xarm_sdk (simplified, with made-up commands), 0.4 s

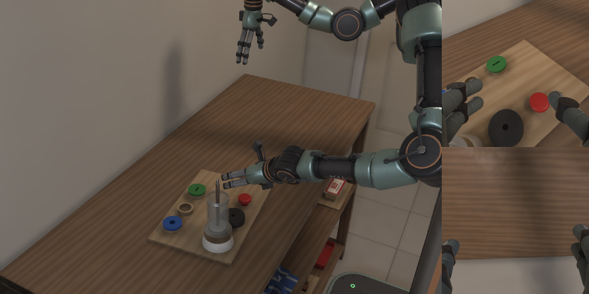R 615 -85 307, 0 0 -100, 0 100 0, 126, tips 0 -75 146, 12 74 147, -12 74 147. L 430 357 130, 71 -32 -63, -53 -83 -17, 75, tips 0 47 146, 12 -45 147, -12 -45 147. Base. Camera -33 1335 928, 40 -74 -54, -88 -47 0
right.set_servo_cartesian([614.9, -85.5, 306.7, -179.9, -0.1, 180.0])
right.set_gripper_position(850)
right.move_thumb(0.0, -74.9, 145.6)
right.move_index(11.5, 73.6, 146.7)
right.move_middle(-11.5, 73.6, 146.7)
left.set_servo_cartesian([430.5, 356.7, 130.4, -164.8, -49.1, -44.1])
left.set_gripper_position(507)
left.move_thumb(0.0, 46.9, 145.6)
left.move_index(11.5, -45.4, 147.0)
left.move_middle(-11.5, -45.4, 146.7)
base.move(0.0, 0.0, 0.0)

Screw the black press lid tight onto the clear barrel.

right.set_servo_cartesian([614.7, -85.6, 306.7, -180.0, -0.1, 180.0])
left.set_servo_cartesian([439.1, 363.3, 106.7, -166.5, -33.5, -49.9])
left.set_gripper_position(510)
left.move_thumb(0.0, 47.2, 145.6)
left.move_index(11.5, -45.8, 147.0)
left.move_middle(-11.5, -45.7, 146.7)
base.move(0.0, 0.2, 0.0)
